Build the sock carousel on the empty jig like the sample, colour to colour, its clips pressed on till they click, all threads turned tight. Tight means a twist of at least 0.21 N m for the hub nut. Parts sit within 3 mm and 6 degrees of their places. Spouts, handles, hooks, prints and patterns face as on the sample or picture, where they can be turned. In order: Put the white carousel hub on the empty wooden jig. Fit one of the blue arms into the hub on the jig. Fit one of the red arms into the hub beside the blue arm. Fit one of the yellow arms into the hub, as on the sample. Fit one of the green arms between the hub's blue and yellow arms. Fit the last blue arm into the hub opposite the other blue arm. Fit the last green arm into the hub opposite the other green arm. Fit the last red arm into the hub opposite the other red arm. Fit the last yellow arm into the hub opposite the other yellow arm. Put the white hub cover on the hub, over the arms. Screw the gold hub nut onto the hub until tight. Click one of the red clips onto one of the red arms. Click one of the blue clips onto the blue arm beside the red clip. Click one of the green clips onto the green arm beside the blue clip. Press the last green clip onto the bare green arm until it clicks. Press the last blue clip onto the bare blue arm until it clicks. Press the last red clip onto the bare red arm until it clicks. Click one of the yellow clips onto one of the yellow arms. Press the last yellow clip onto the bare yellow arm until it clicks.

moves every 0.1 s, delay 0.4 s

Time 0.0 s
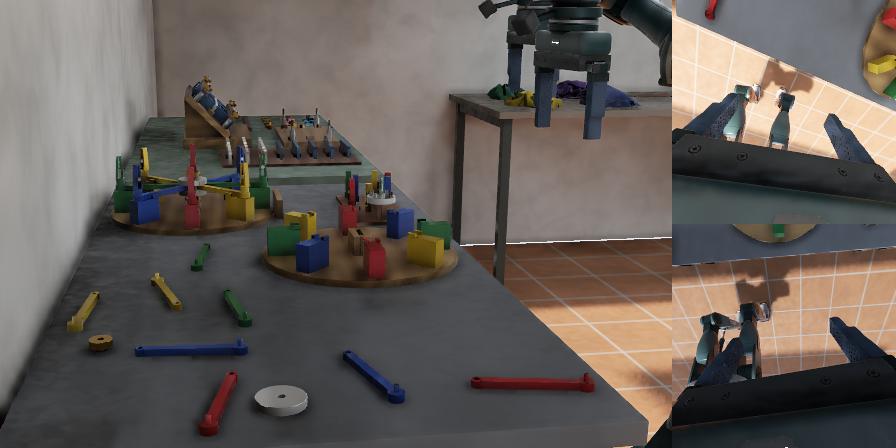C514 R580537627500600500471500596110e635496676 L573541538500600500471500596110e613489475

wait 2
R498501500499501500500
R496504501497503500500e498508502
R493507501495505500500e496514503
R490509501494507499500e494518504
R487512499493509498500e491522504
R484515497491510498500e488526503
R481518495491510498500e485529502
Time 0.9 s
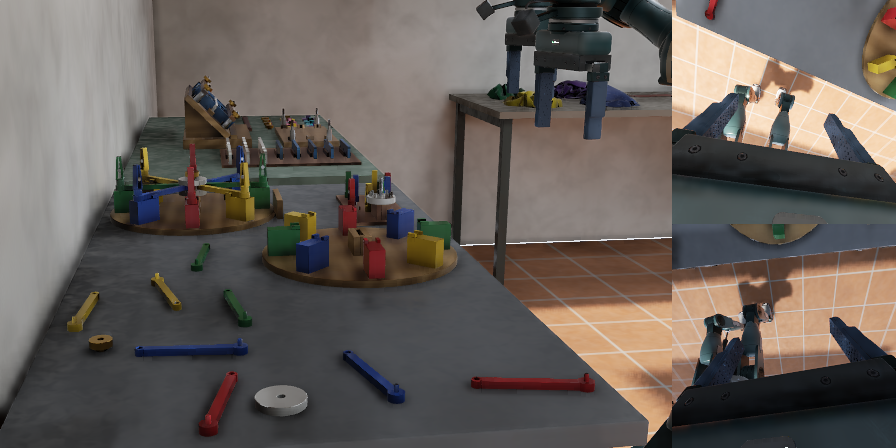C514 R579539627500600496475504597110e634499677 L573541538500600500471500596110e613489475

R478520491491510497500e480529499
R477522487492509496500e476528497
R475523482493509495500
R474522477495508495500e468525489
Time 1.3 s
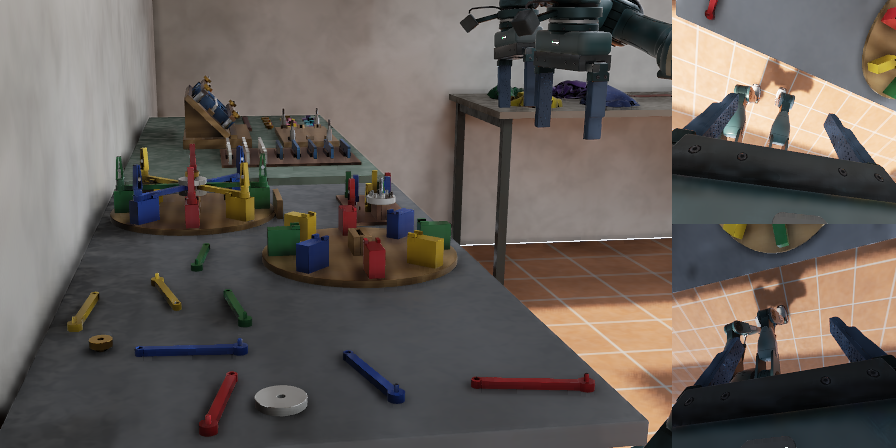C514 R572545626502599484489516598110e630510678 L573541539500600500471500596110e613489475

R474522473498507495500e465520485 Le500498500
R474519470500506496500e464513482
R473516468502505497500e463508479
R475515469505504498500e463501476
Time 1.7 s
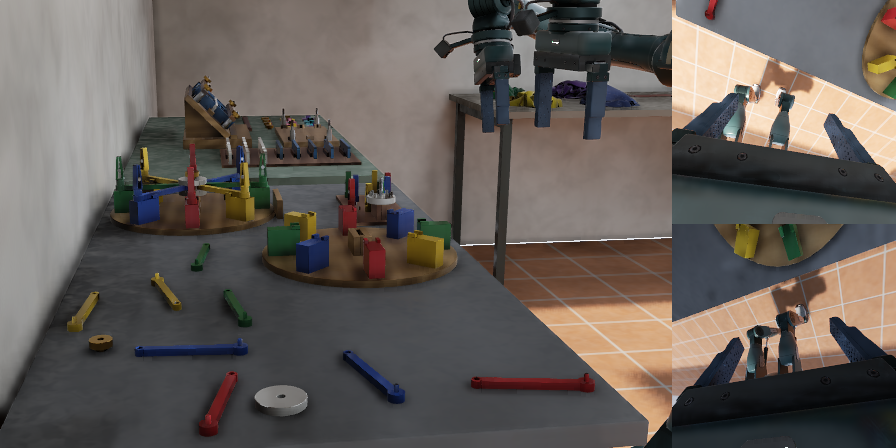C514 R562555619506596474503526596110e618521676 L573541539500600500471500596110e613489475

R476511472507504500500e467495476
R478507474508504501500e470491476
R479505477509504502500e473489476
R480502481509503503500e477487476 Le500499500
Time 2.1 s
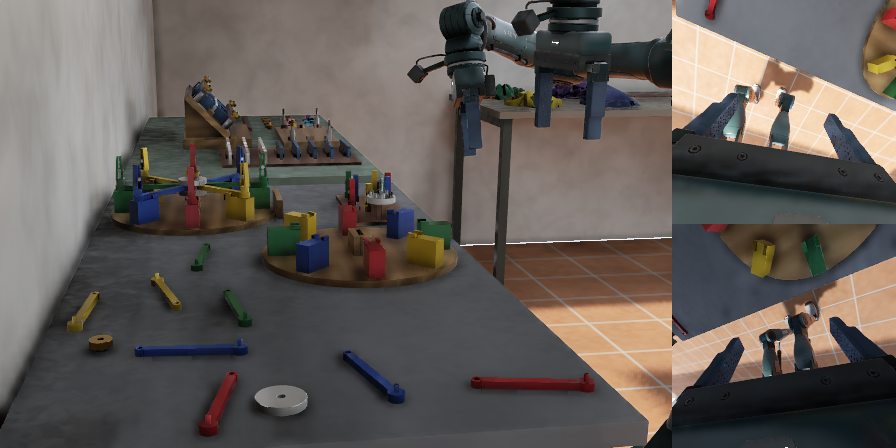C514 R551563607509596475512523596110e602525667 L573541538500600500471500596110e613489475

R482499485509503504500e481484478
R485498489509503504500e485484481
R487497492507503504500e489487485
R490497495505502504500e493491490
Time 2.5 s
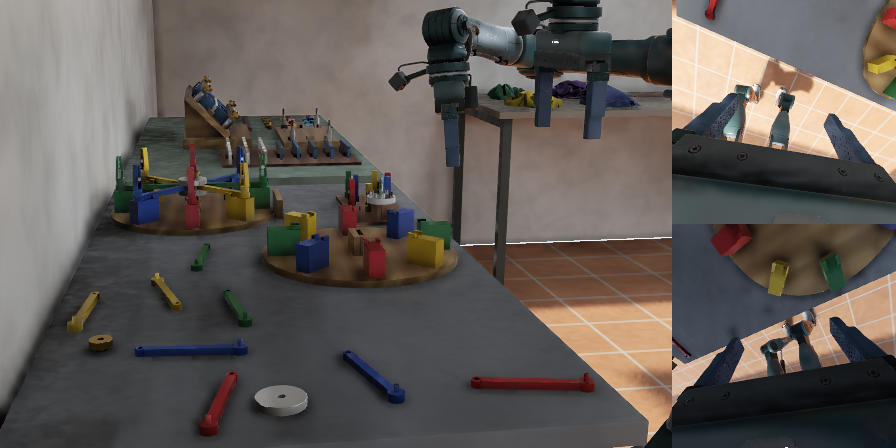C514 R542565598506599487517511598110e591520657 L573541538500600500471500596110e613488475

R493498498504501503500e496492493
R497499499e497496495
hold
hold
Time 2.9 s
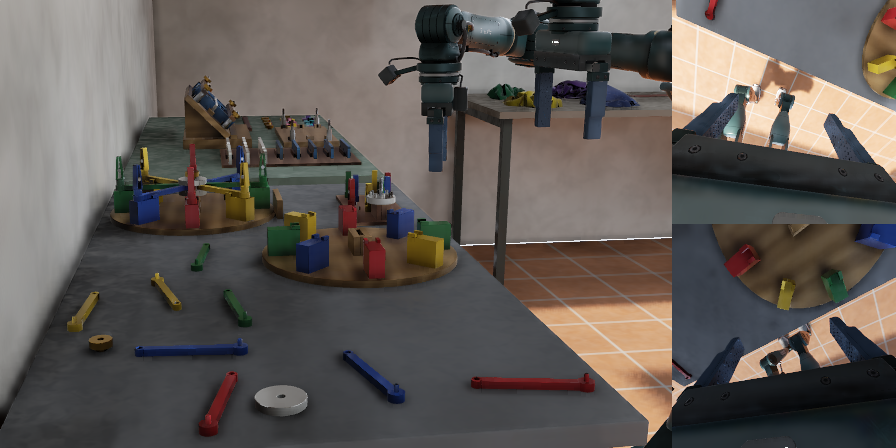C514 R536564594501600498520502598110e585515650 L573541538500600500471500596110e613488475

hold
hold
B501499497
B506496488
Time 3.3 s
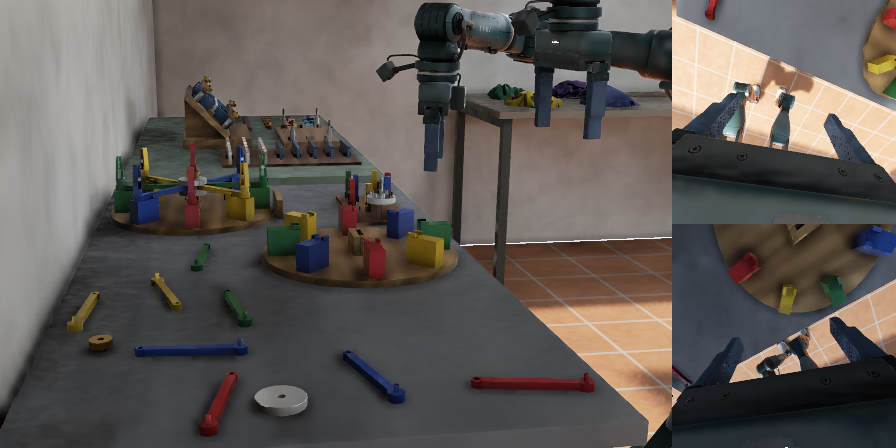C514 R535564594500600500520500598110e585514649 L573541538500600500471500596110e613488475

B514491474
B523486459
B529481445
B534477435
B537474429
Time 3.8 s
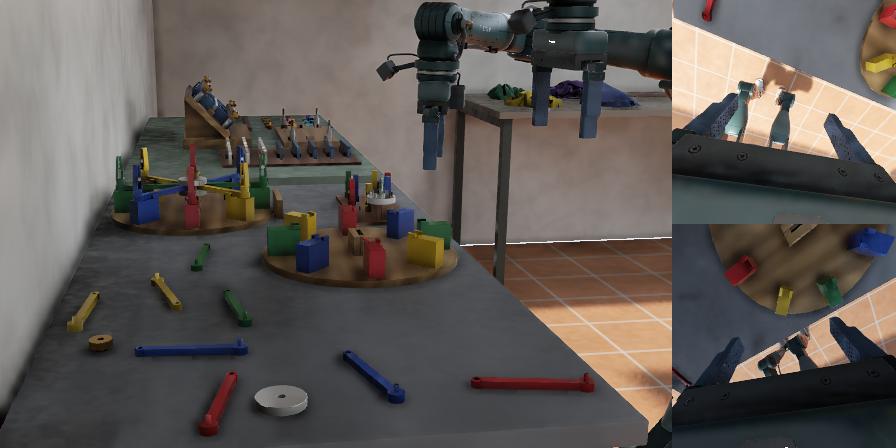C514 R534563599500600500524500597110e585514653 L570541543500600500474500597110e607489478

B539472425
B539472424
B537474427
B534476434
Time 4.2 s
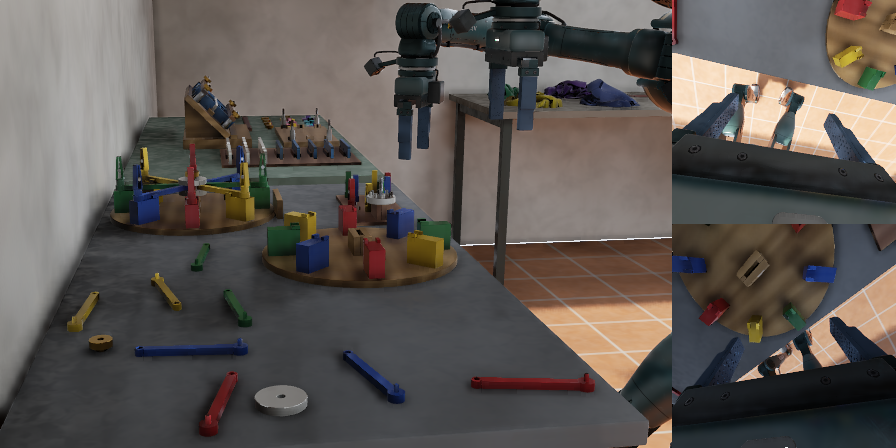C514 R529563629500600500541500591110e589514673 L554541567500600500492500600110e580489496

B529480443
B523484454
B516489468
B509494483
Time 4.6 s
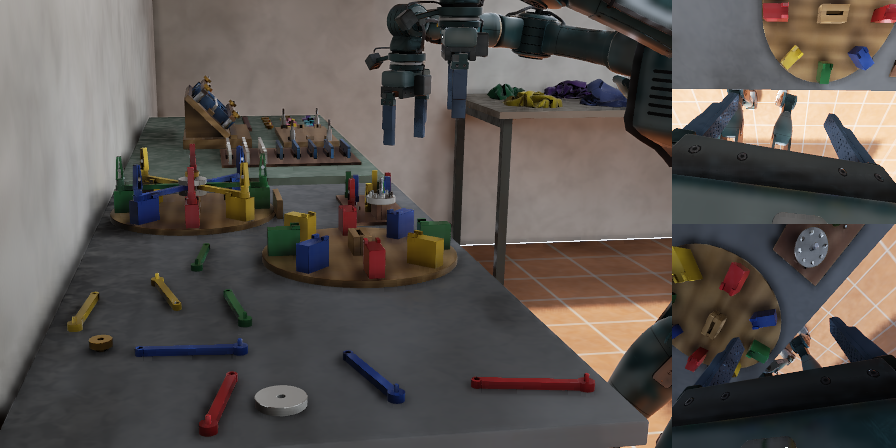C514 R530564665500600500559500581110e599514695 L542541599500600499513500599110e552489525

hold
R500499499
hold
hold
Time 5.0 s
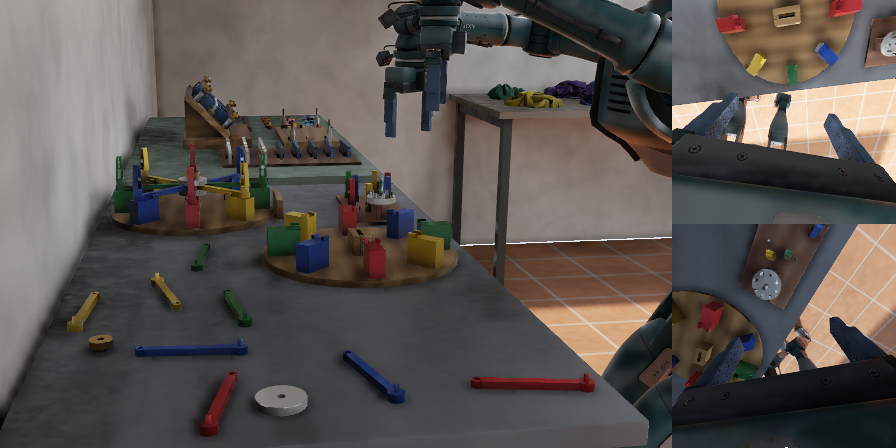C514 R534564682500600500567500575110e605514704 L539541615500600499523501597110e542489539

hold
hold
R499500500500500500462 L500500498500499500460
R492501500 L498500491500496500460
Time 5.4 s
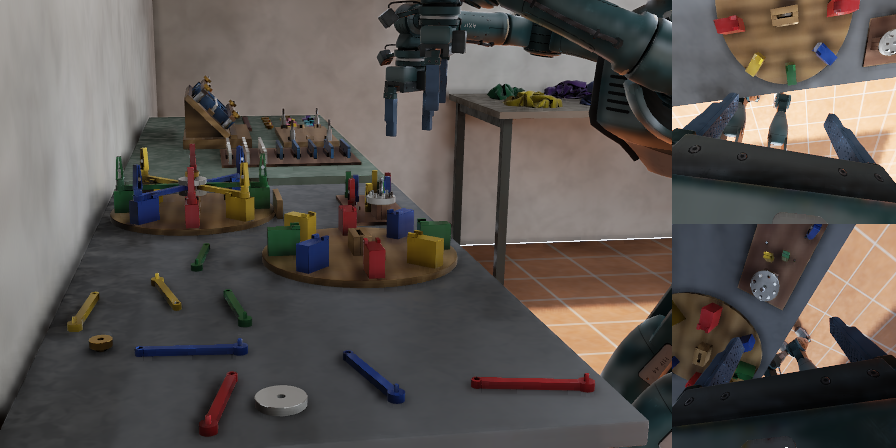C514 R534564682500600500567500575110e605514705 L539541615500600500523500597110e542489540

R484504500 L495500481500492500460
R477512500 L491500468500488500460
R474522501 L489500459500484500460
R478531501 L488500455500482500460
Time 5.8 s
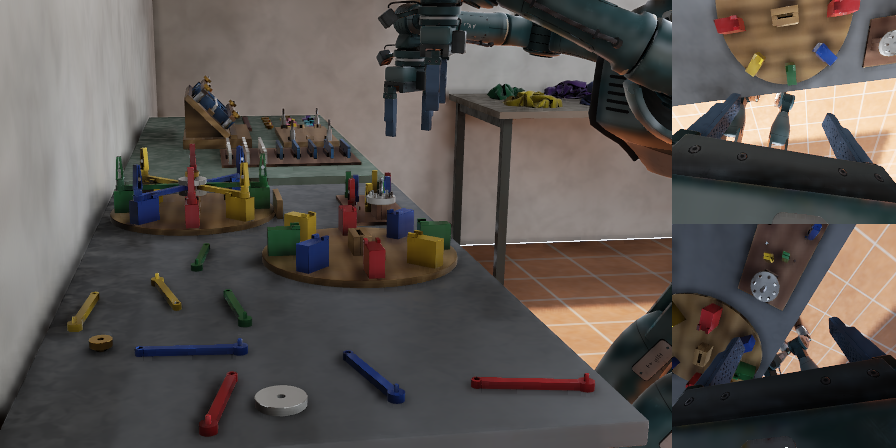C514 R533564682500600500567500574100e604514705 L539541614500600500521500598096e541488538

R486534500 L488500453500481500460e503496455
R494529500 L488500452500480500466
R498520500 L489500453500480500500
R500510500 L488500452499481500500
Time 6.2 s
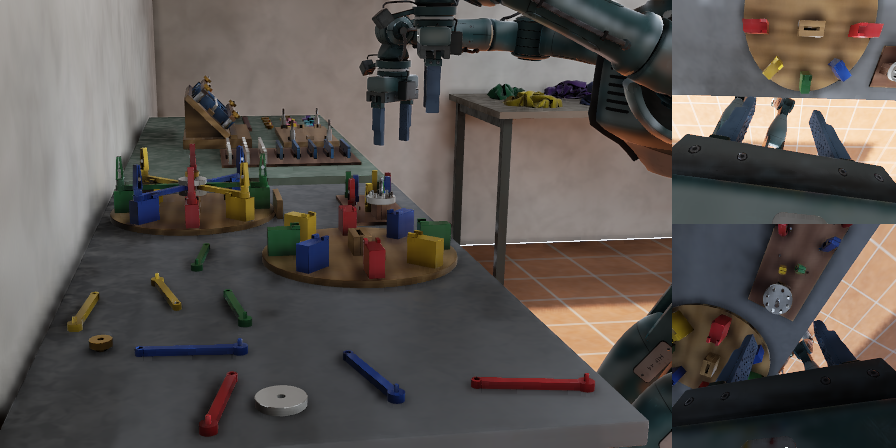C514 R523572683500600500567500575072e596517701 L534541598500600500499500600060e540488523

L488500452499481500500
L488500453500481500500e514503460
L488500452500481500500e516504461
L488500452500481500500e517505464
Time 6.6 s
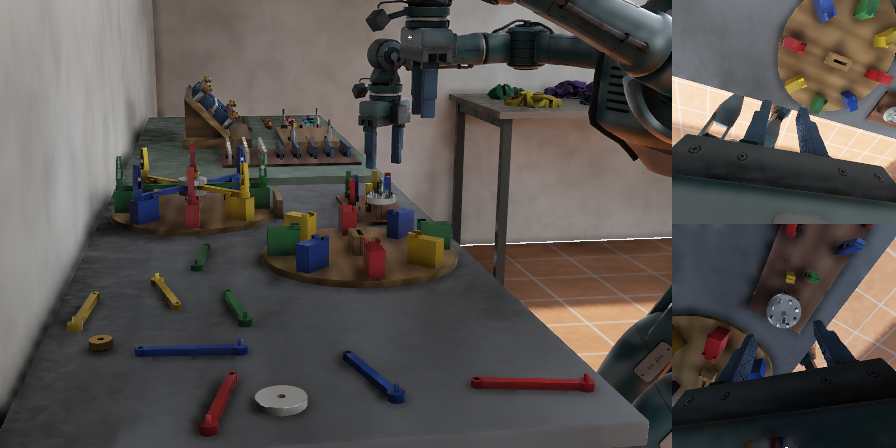C514 R522581683500600500567500575072e594520700 L529541579500600500471500596026e542488504

L488501453499481499500
L488502453499480500500
L488504452499480500500
L489506453500481500500
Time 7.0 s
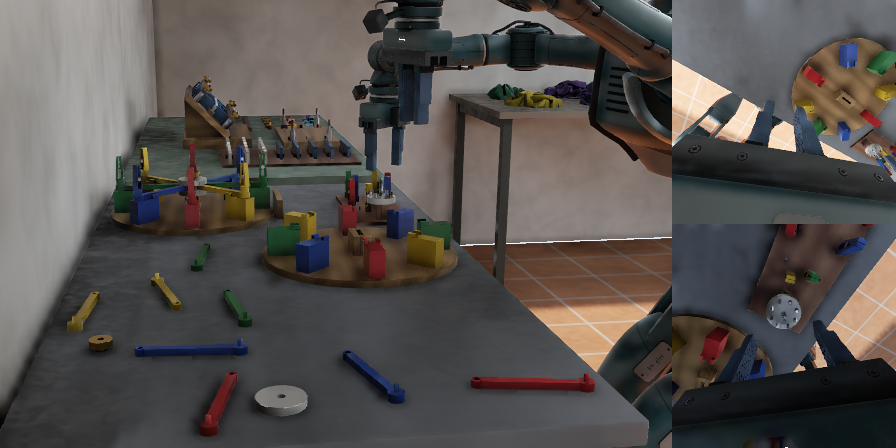C514 R522581683500600500567500575072e595520700 L523541559500600500446500584026e548490487

L488508454500481500500
L488510454500481500500e519512476
L488513454499481500500
L488515455499481500500
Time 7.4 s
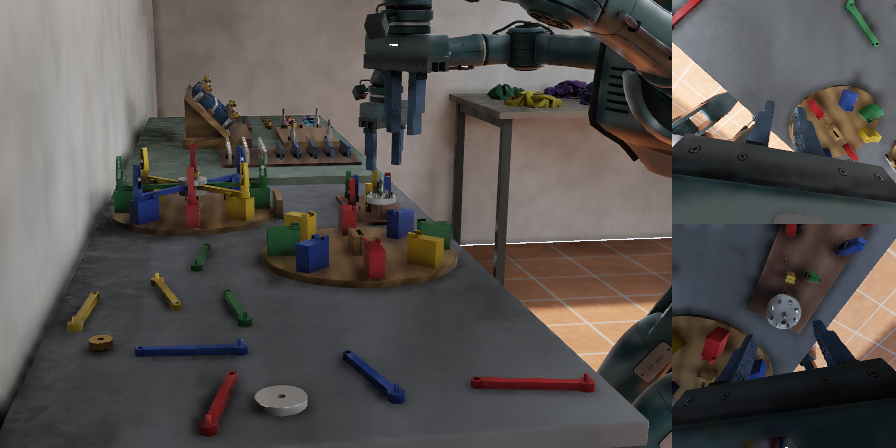C514 R522581683500600500567500575072e595520700 L518543539500600500425500566026e555495474

L490519457500481500500
L490523459500481500500
L490527460500481500500
L491531463499480500500
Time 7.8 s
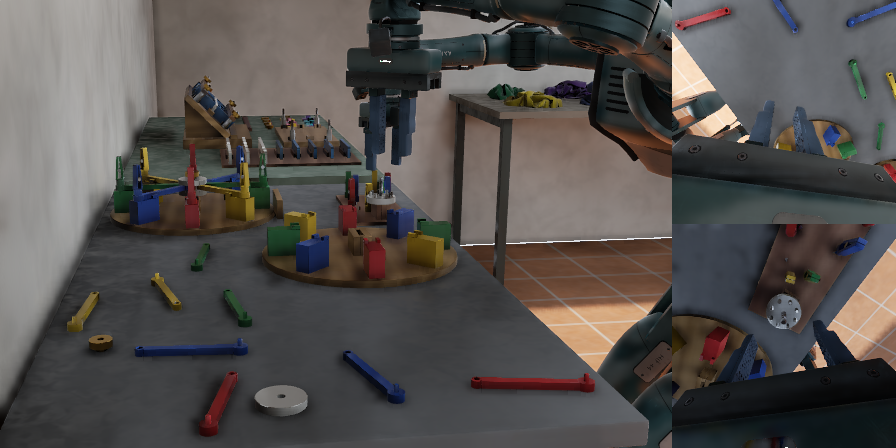C514 R522581683500600500567500575072e595520700 L513547522500600500411500545026e561499466

L492534467499480501500
L493538472500481501500
L494542476500481500500e505508496
L495545481500481500500
